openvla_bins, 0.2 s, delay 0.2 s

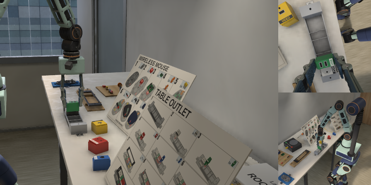R -272 37 1378, -3 96 28, -95 6 -32, 50. Base. Camera 502, 3 -96 -27

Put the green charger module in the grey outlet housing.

128 136 130 128 128 128 74 128 128 128
